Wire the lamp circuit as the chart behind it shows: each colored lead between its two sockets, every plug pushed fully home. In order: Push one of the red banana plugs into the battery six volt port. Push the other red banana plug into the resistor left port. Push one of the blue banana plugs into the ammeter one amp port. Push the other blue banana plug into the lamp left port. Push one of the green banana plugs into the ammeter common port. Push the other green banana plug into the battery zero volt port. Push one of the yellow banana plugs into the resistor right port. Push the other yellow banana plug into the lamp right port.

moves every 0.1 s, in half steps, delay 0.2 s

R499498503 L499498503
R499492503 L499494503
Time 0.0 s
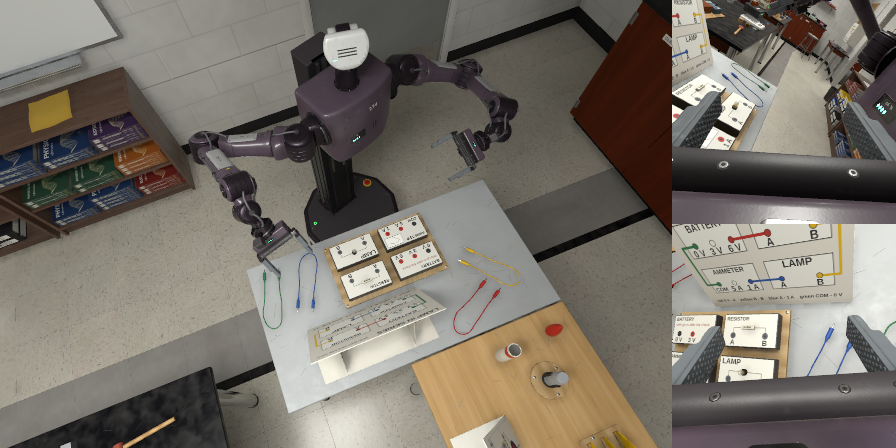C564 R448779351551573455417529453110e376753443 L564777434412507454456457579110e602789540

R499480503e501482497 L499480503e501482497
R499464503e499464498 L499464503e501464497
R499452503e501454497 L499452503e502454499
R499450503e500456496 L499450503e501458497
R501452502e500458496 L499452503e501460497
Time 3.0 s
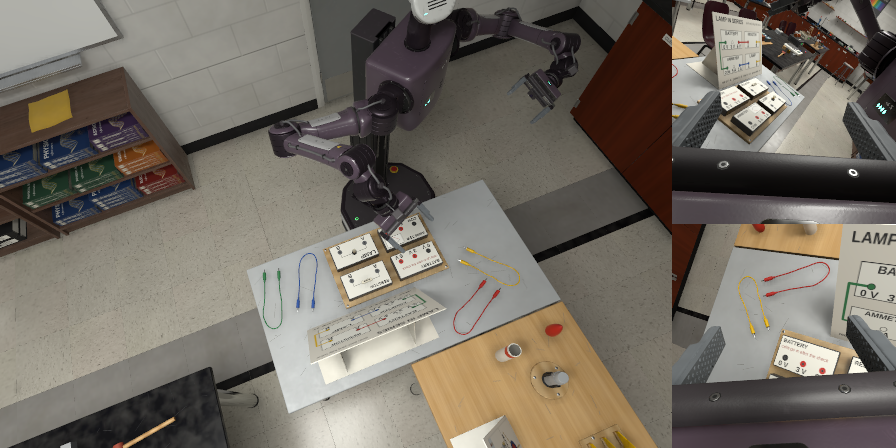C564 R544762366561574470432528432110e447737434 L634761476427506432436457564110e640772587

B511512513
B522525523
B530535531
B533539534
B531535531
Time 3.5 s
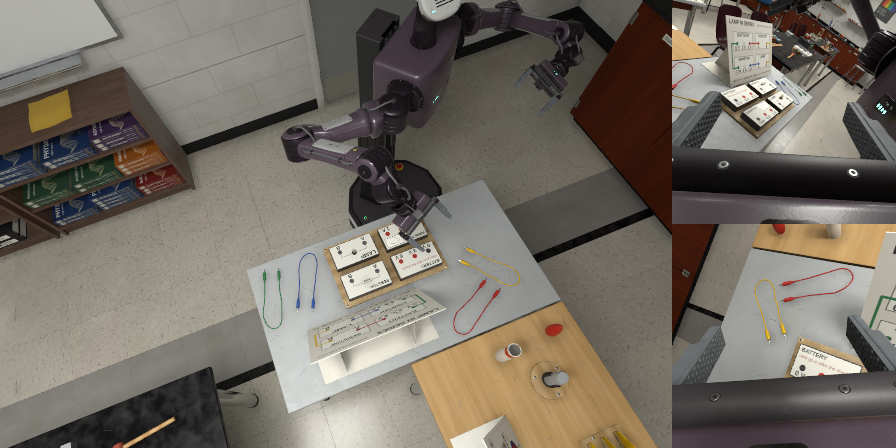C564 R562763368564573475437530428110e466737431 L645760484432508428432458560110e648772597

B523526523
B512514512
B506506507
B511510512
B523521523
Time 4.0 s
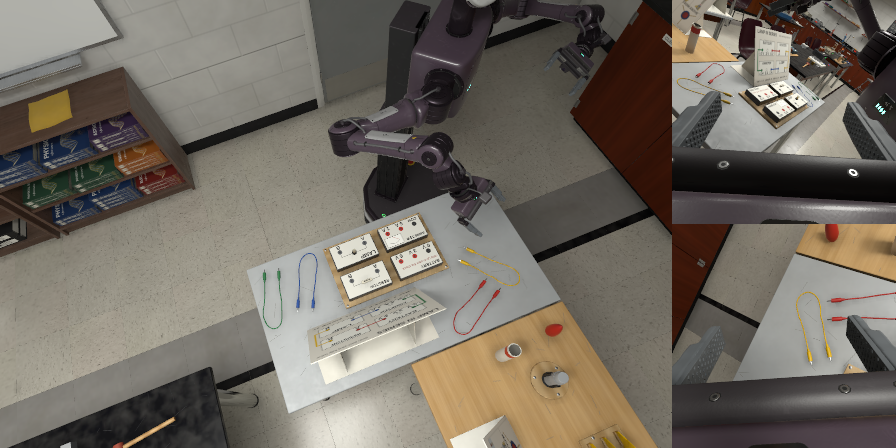C564 R590763376565573479442529423110e487737432 L664761498437507423428458555110e657772610

B533531531
L527508513 B538534534
B535532532
B527525525
B514514514
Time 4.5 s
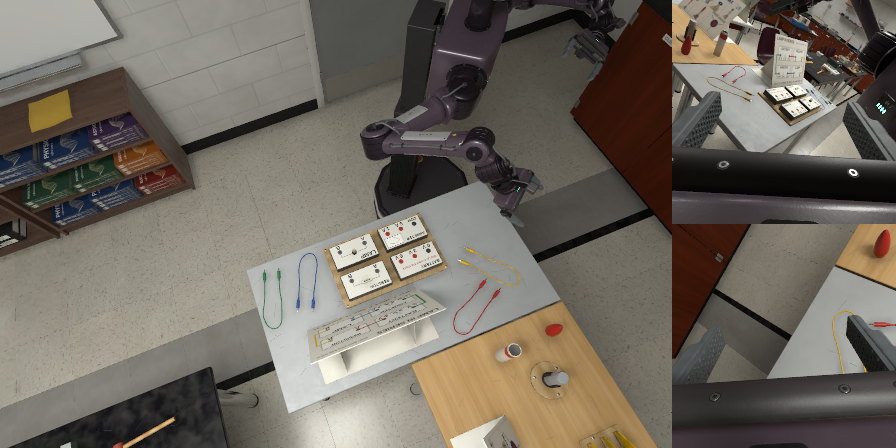C564 R630763387566574486451528417110e520737429 L690762516446506416423457546110e668772626

hold
hold
hold
hold
hold
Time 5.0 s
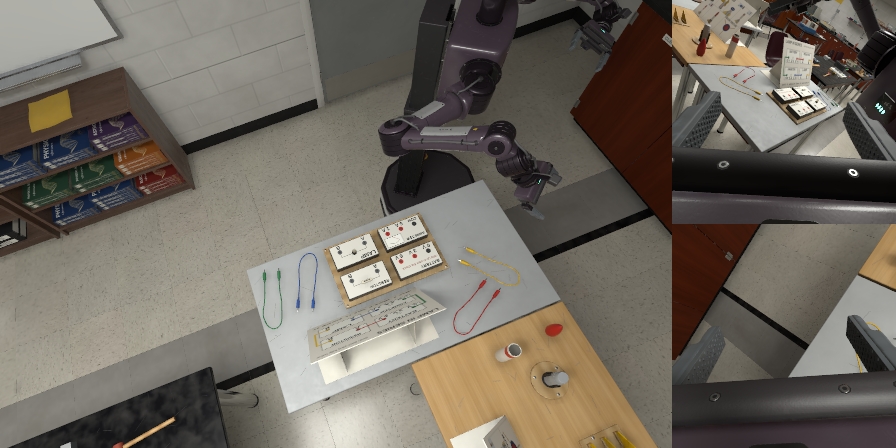C564 R634763388567573488453529417110e526737430 L691760519448507415421458545110e670772630

hold
hold
hold
hold
hold
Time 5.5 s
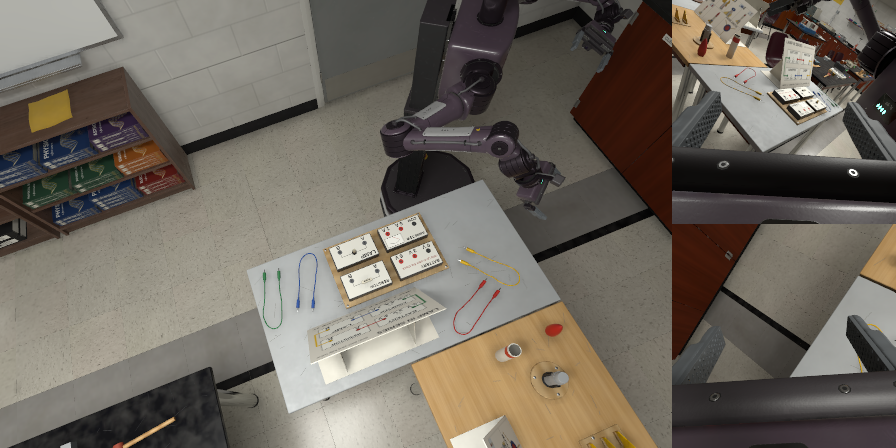C564 R636763389567573488453529416110e526737430 L692761520448507415421457545110e670772630

R499500498509512504460
R494500496518522509460
R490508494522526509460
R486516489522528507500e510478493
R480526483521526510500e507470496
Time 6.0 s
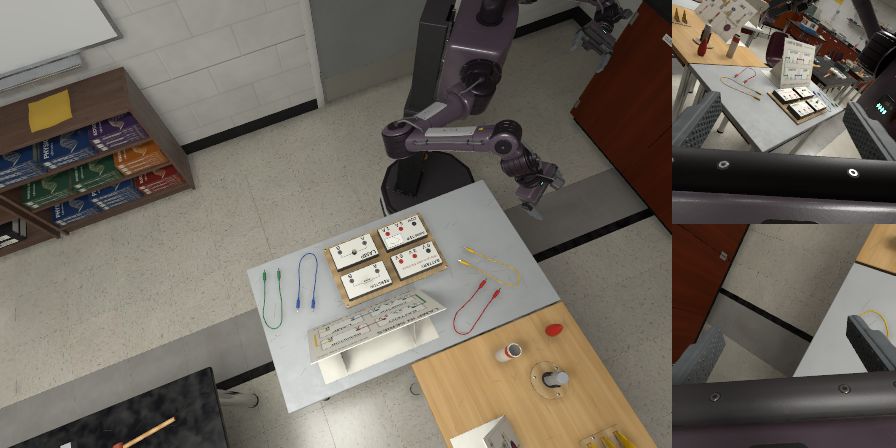C564 R635764388562578488441535427110e528735427 L692761520448507415421457545110e670772630

R477532478521526510460e508476494
R476540476521526510460
R473548473521526510466
R469556471522528507500
R467560467522528507500
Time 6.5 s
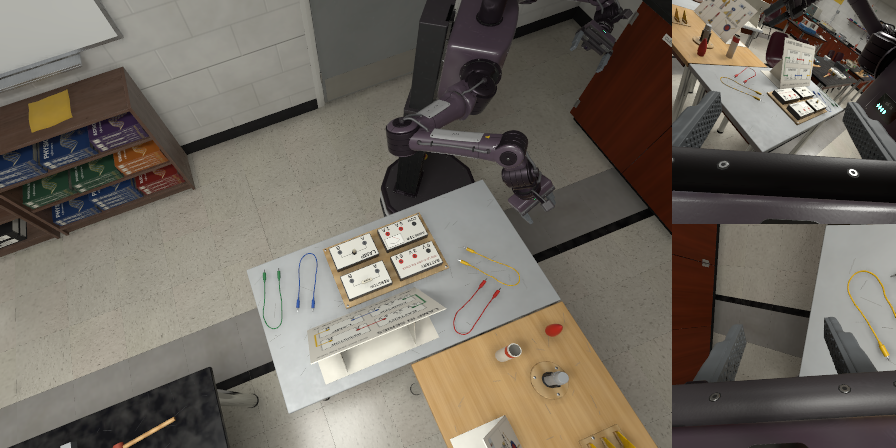C564 R629774381552585490422542453070e530729426 L692761520448507415421457545110e670772630

R465562466521526510500
R465566466521526510500
R466570464521526510500
R465570462521526510500
R464572465521526510500e522512473
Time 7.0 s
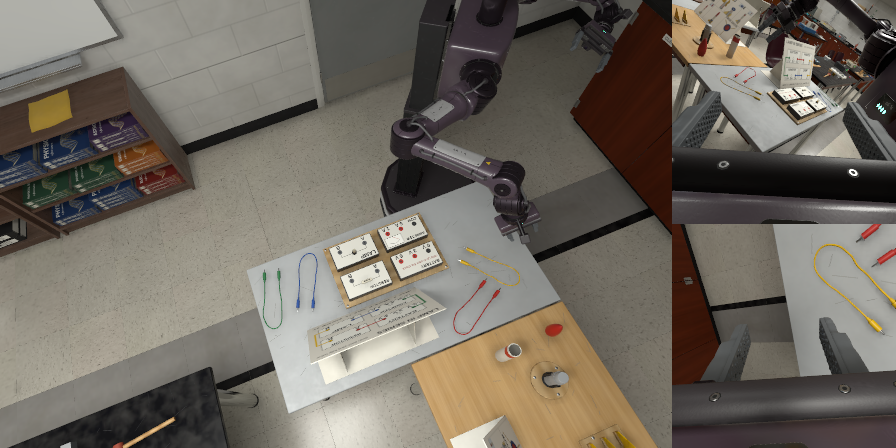C564 R620792371543590497411542483047e533728422 L692761520448507415421457544110e670772630

R464574465521526510500
R464574465521526510500
R465574466521528510500
R467572467520528508500
R468570469520526508500
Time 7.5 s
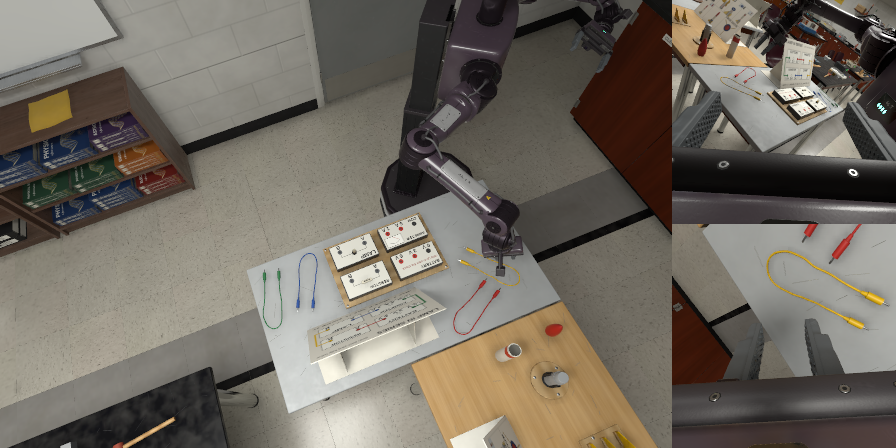C564 R610813361535593506407534515037e541731414 L692761519448507415421457544110e670772630

R470568473521526510500
R476564474519526511500
R477560478519526511500
R479556481521526510500
R484550486521526510500
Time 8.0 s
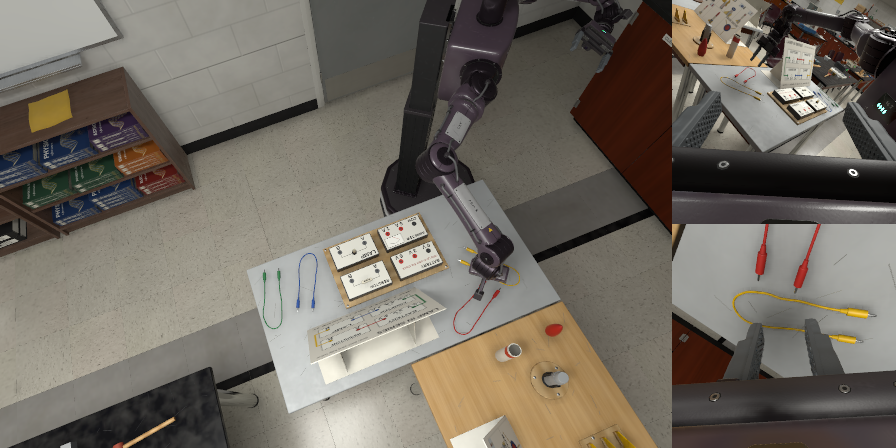C564 R603832353530594517412520543037e555736405 L692761519448507415421457544110e670772630

R488546490521528510500
R493538495521528510500
R496528500520524508500
R499514503512514505500
hold
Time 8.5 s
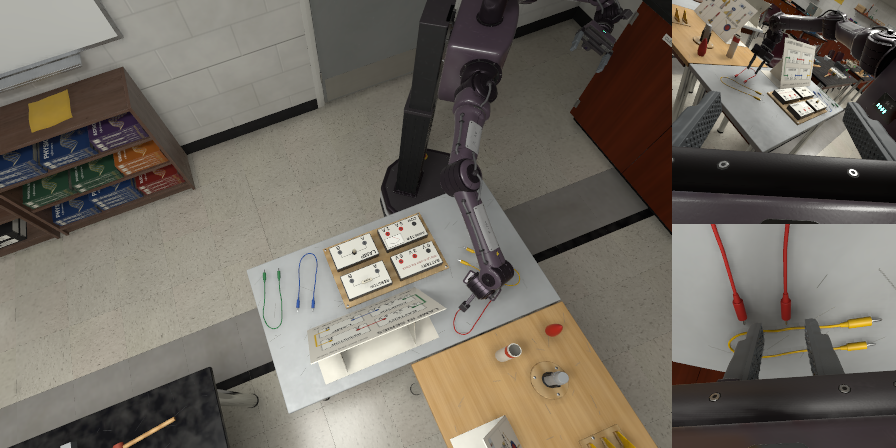C564 R600845350528591529425501566037e572746399 L692761519448507415421457544110e670772630

R497498504
hold
R500502504
R508516512
R515528520
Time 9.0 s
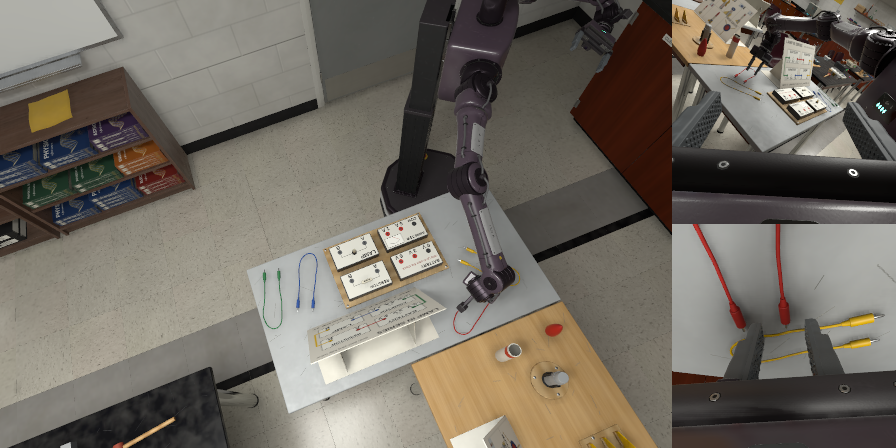C564 R601845350527591530426500568037e574747398 L692761520448507415421457545110e670772630

R514532522
R511532517497500499500
R506528512
R505524511
R505520509
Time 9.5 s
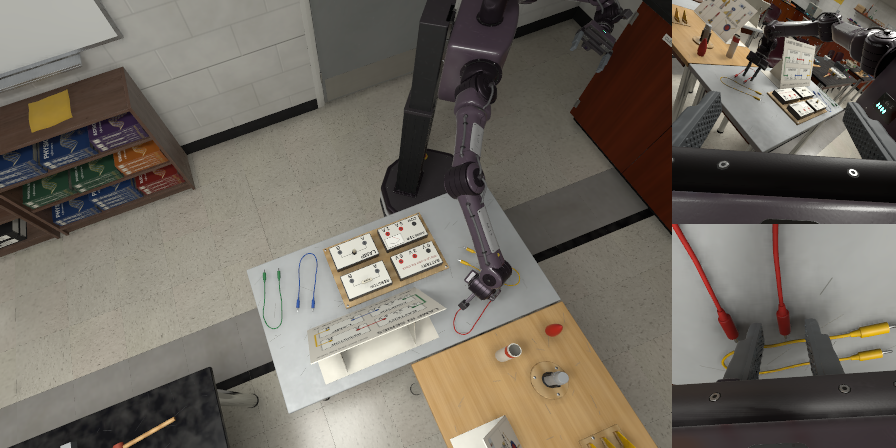C564 R604854354527592530426500567037e572747399 L692761519448507415421457545110e670772630

R503516505
hold
R499502503
hold
hold
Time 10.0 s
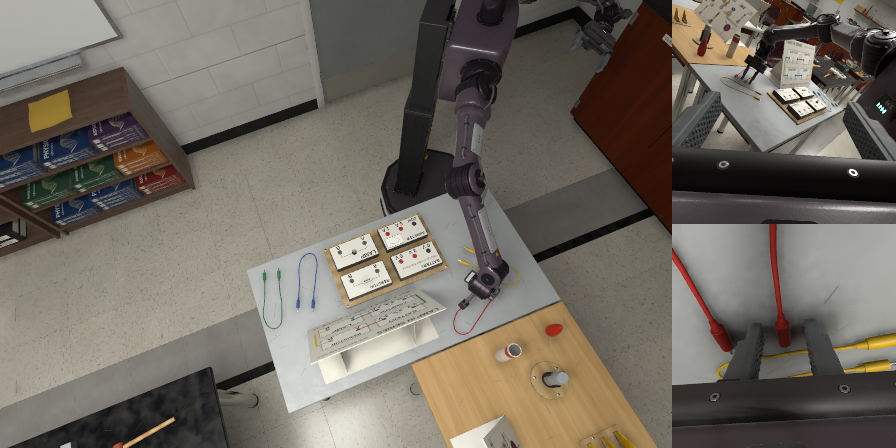C564 R605858355527591530426500567037e572749399 L692761520448507415421457545110e670772630

R499502503500500500464
hold
hold
hold
hold
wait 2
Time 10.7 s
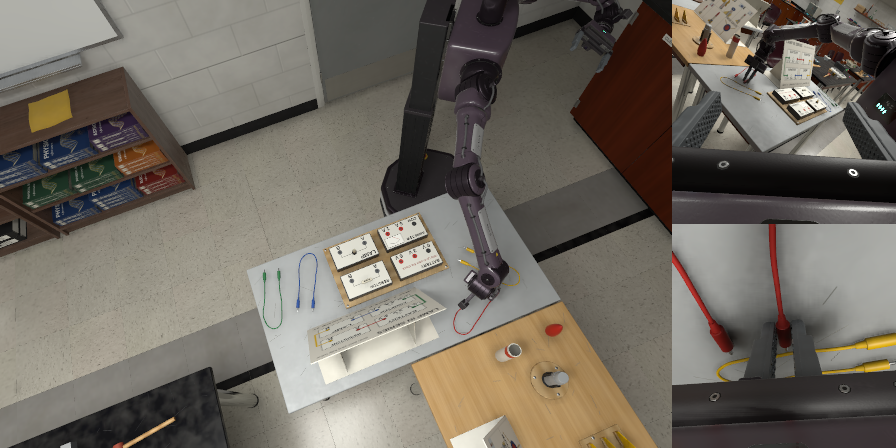C564 R604858355527592530426500568011e573749399 L692761520448507415421457545110e670772630

hold
R501496502
R501484502
R497470504494500505500
R493458508483500515500
R487452514475498522500
R480450517472498524500e439464522
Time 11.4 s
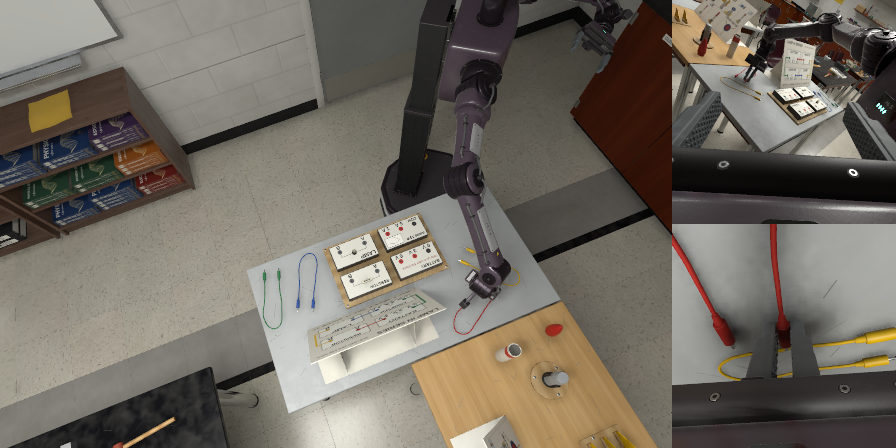C564 R605854355524593526426500567011e567743400 L692761519448507415421457544110e670772630

R473452523473498525500e437472526
R468456525473498525500
R460458527473500525500
R454460533473500525500
R449462536473498525500
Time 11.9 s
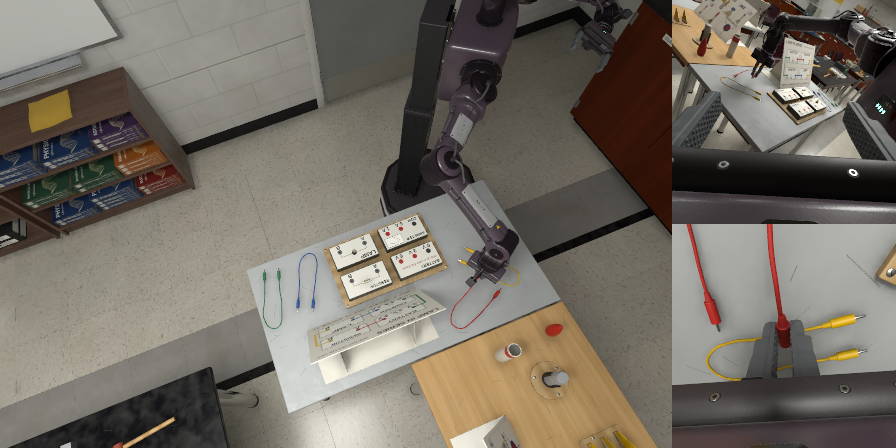C564 R597840361499600498425501566011e551734407 L692761519448507415421457545110e670772630

R444466536472498524500
R439470534472500524500
R434472534473500525500e474480524
R430476534473500525500
R426482531473500525500
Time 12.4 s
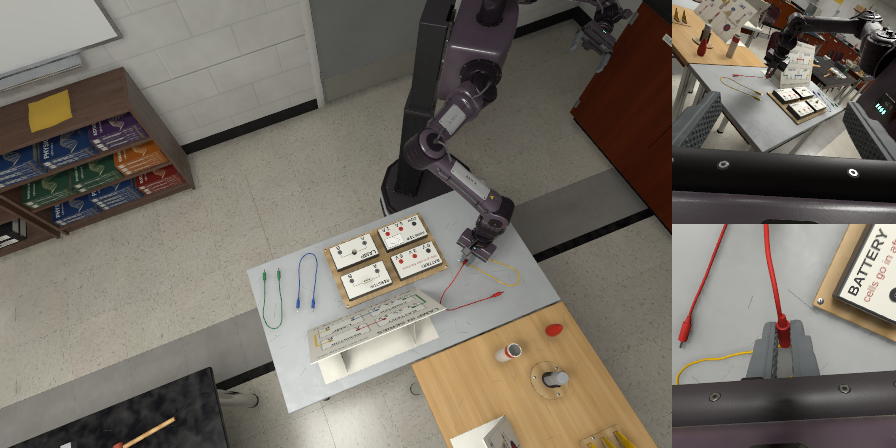C564 R583832369479594474425501566011e541726416 L692761520448507415421457545110e670772630

R423488529473500525500
R421492525472498524500
R417496518472498524500e504490500
R415502514472500524500e512500489
R414508508472500524500e524510476
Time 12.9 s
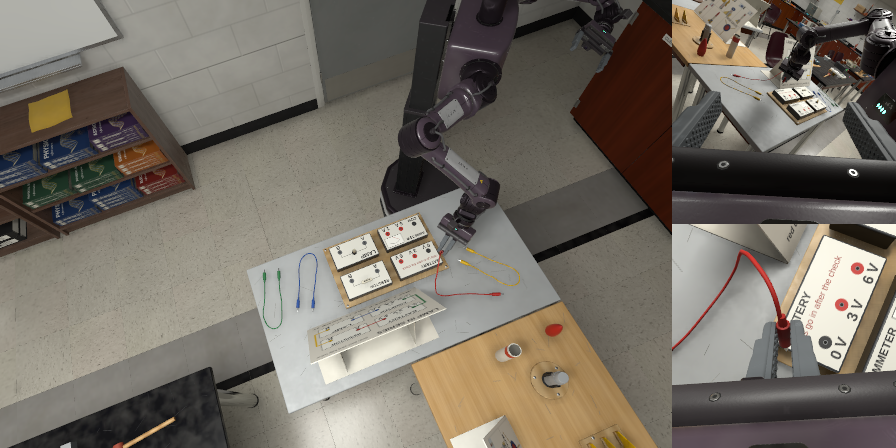C564 R562828377459577451424501565011e539720419 L692761520448507415421457545110e670772630

R415514501472500524500e532522466
R421518496475498522500e534534462
R433518492479498520500
R444518491483500515500
R457516491486500512500
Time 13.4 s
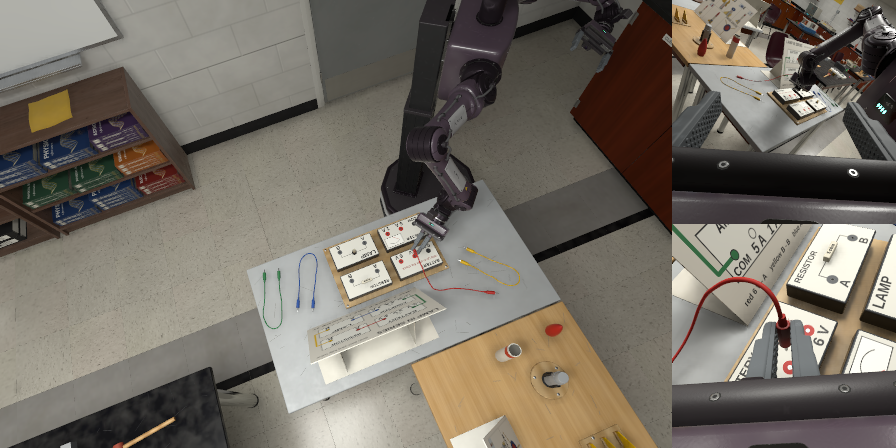C564 R540832377445551434423500564011e547726411 L692761519448507415421457545110e670772630

R471510492490500507500
R487502497
hold
hold
hold
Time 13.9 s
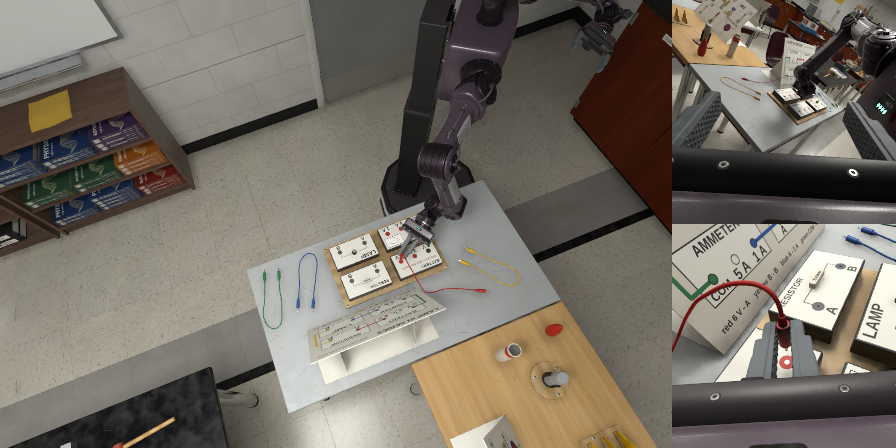C564 R532835375442541429423500564011e552733407 L692761519448507415421457545110e670772630

R498500501
hold
R497504504498500501500
R503512505494500505500e550556470
R506518504493500508500e579574461
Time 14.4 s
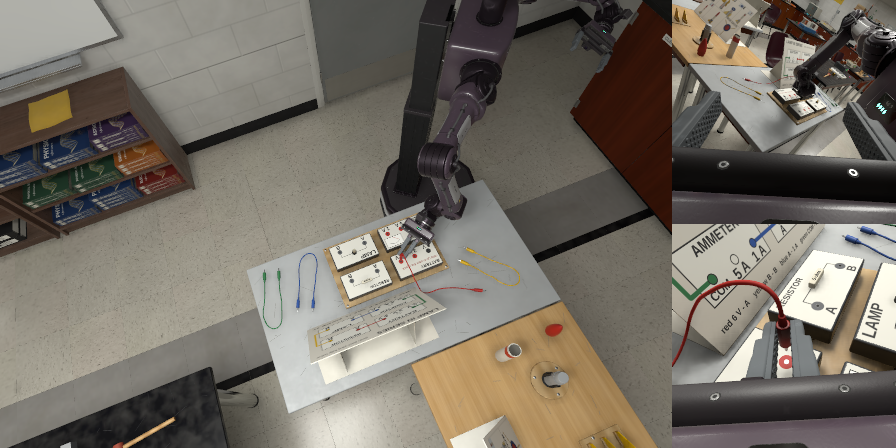C564 R532835375442541430423500564011e552734406 L692761519448507415421457545110e670772630

R505518497
R500518500
R497516504498500501500
R497512504
R499506503
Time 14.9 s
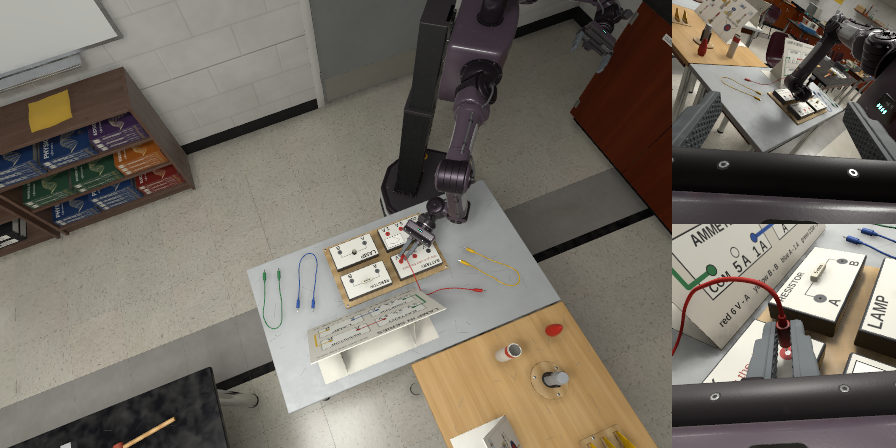C564 R533840375440536428423500564011e566746400 L692761519448507415421457545110e670772630

hold
hold
hold
R501512502
R502520504
R502520504e507516501
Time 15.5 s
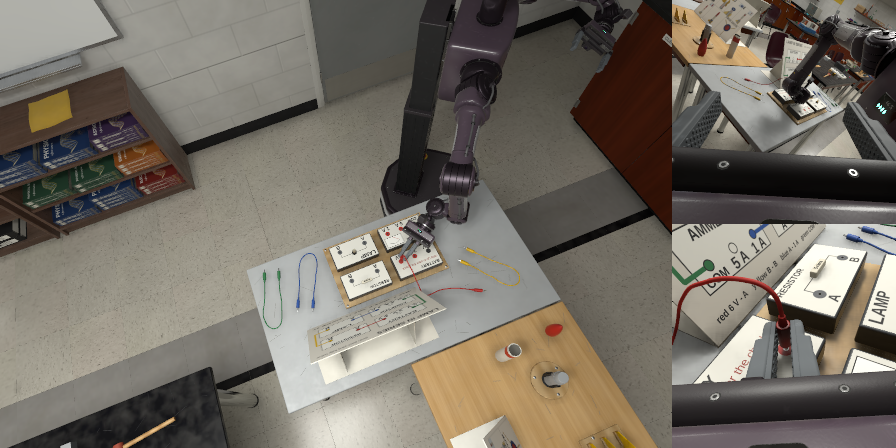C564 R533842375440535428423500564011e568748400 L692761520448507415421457545110e670772630

R502522504
hold
hold
R501518502
R501516502506502495500
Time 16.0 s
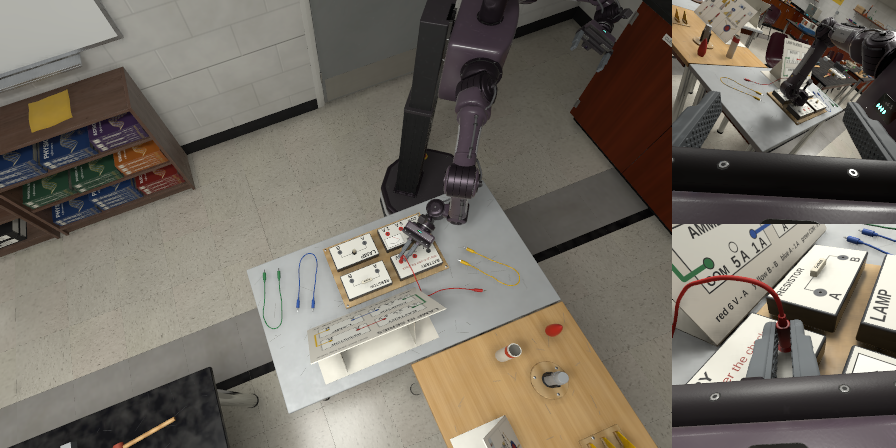C564 R533843375440532427423500563011e570752400 L693761520448507415421457545110e670772630

R501510502
R499506503
R499504503
hold
hold
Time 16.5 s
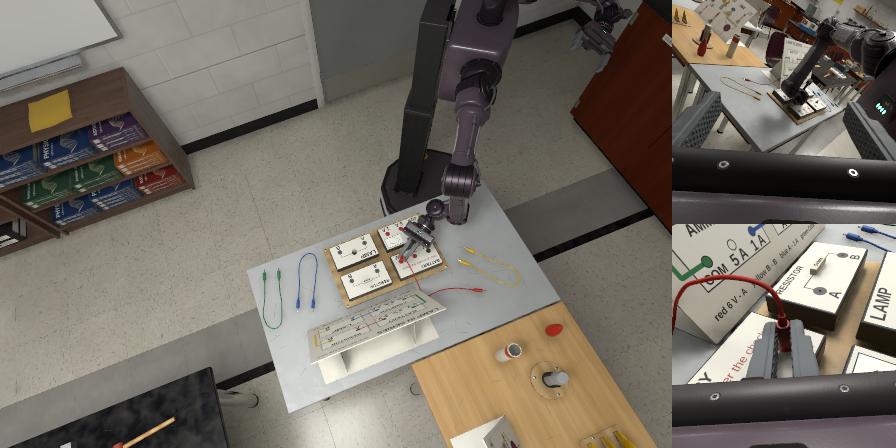C564 R533843375440534428423500564011e568749400 L692761520448507415421457545110e670772630

hold
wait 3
Re495498503
hold
Re495498503
hold
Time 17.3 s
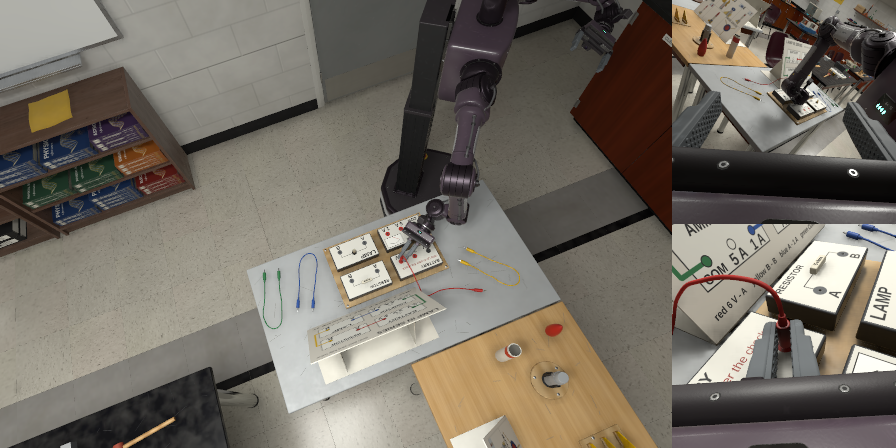C564 R533843375440535428423500564011e567749400 L692761520448507415421457545110e670772630

Re496498502
Re495498503
hold
Re496498502
Re496498502
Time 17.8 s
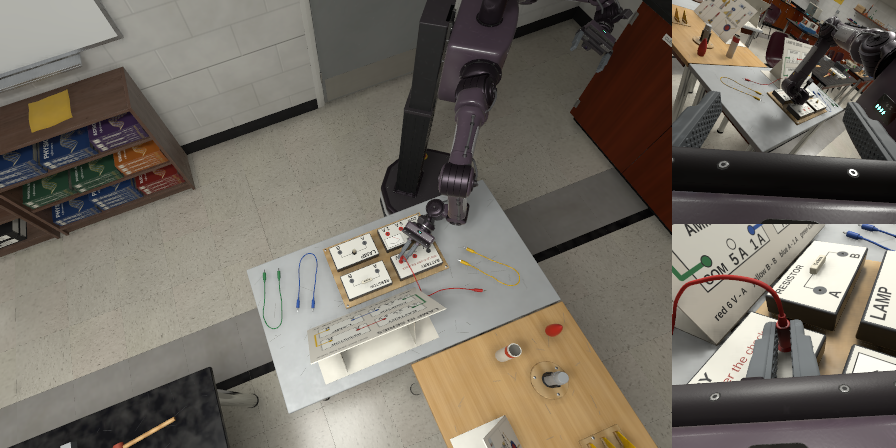C564 R533843375440535428423500564011e566749400 L692761520448507415421457545110e670773630

Re495500503
hold
Re490500503
hold
hold
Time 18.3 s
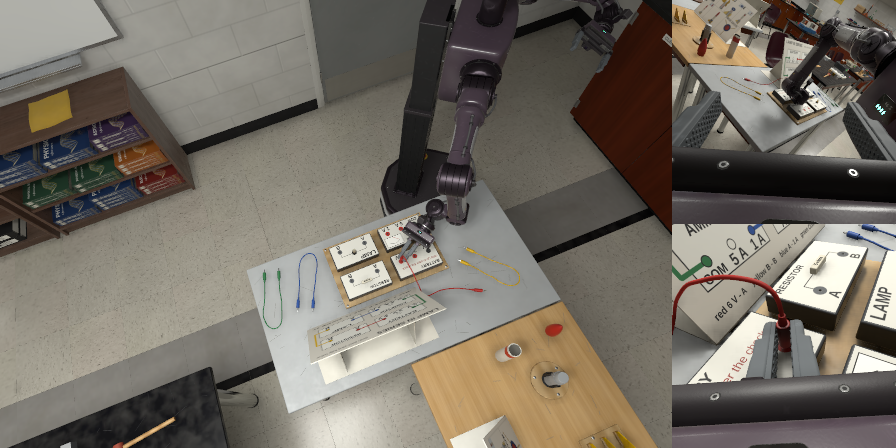C564 R533843375440535428423500564011e565749401 L692761520448507415421457545110e670772630

hold
Re492500502
hold
hold
Re492502502
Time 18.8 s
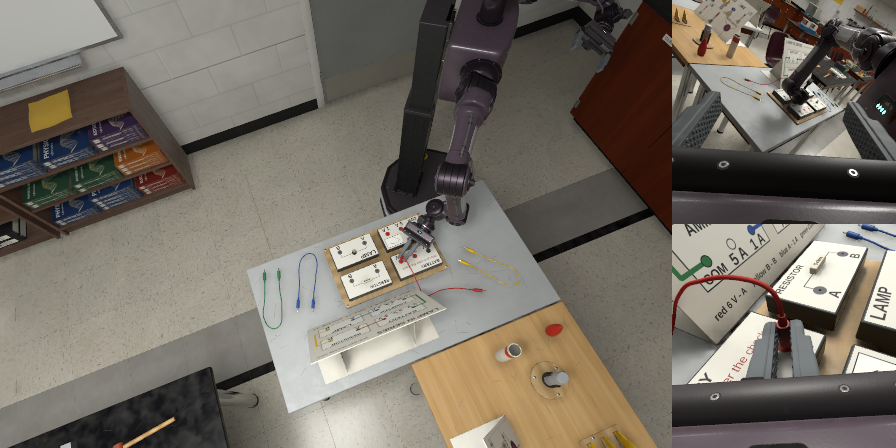C564 R533843375440535428423500564011e564749401 L692761520448507415421457545110e670772630

hold
hold
R498504501506500495500
R498508501512500489500
R498514501512500492500
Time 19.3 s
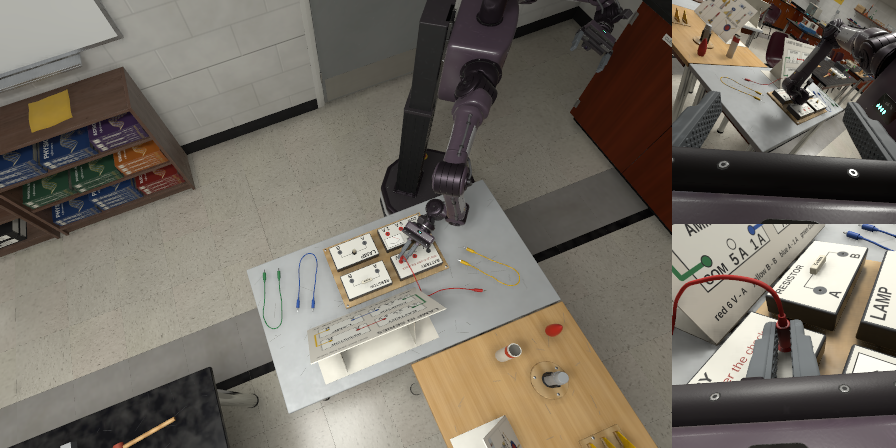C564 R533843375440535428423500564011e564747401 L692761520448507415421457545110e670772630

R499518503
R500516504496502502500
R506518508492500506500e440560524
R527542522498496501500e416572543
R533548526e402556564
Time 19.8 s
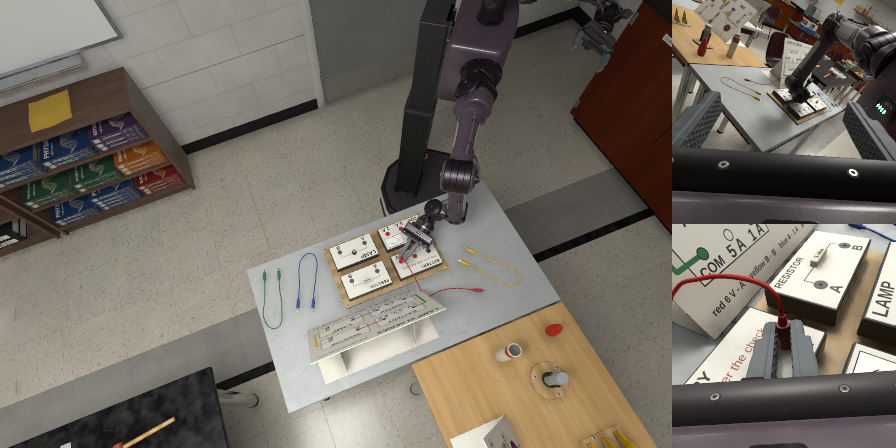C564 R533844375440536428423500564011e561750402 L693761520448507415421457545110e670772630

R497500495498498505500
hold
hold
hold
hold
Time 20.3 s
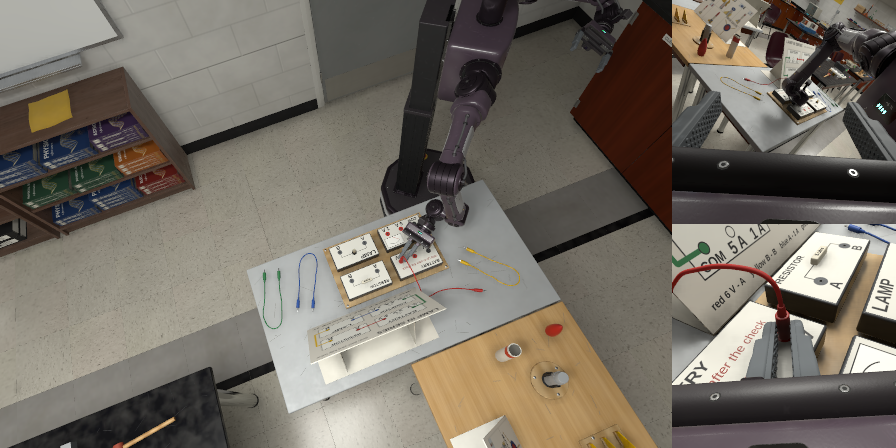C564 R533846376440536428423498563011e560751403 L692761520448507415421457545110e670772630

hold
R498500496496498502513
hold
hold
hold
hold
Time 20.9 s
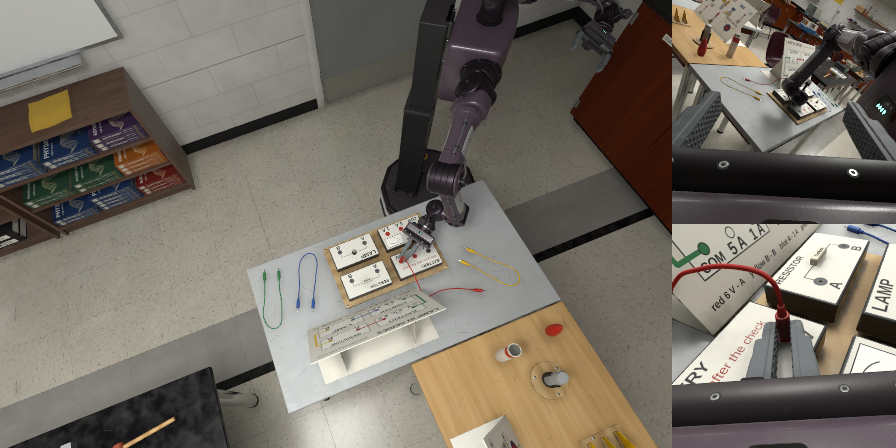C564 R533846376440535428423498564022e559751403 L692761520448507415421457545110e670772630

hold
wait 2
R496496493497498499500
R495488489499498494500
R495484491503500492500
R499490498504500494500
